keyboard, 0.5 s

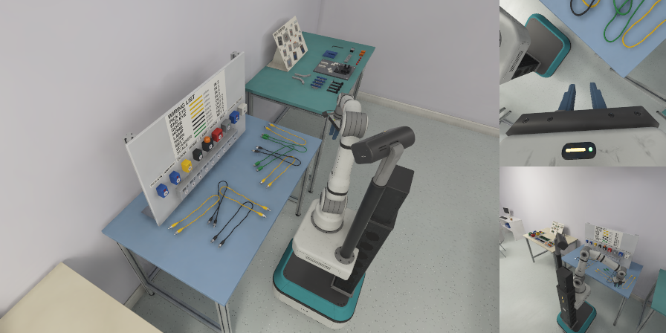R 460 1081 1275, -8 100 -3, -27 0 96, 27. Base. Camera 1254, 0 72 69, 100 0 0

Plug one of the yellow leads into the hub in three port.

> a127 f7 s27 k2 q33 j3
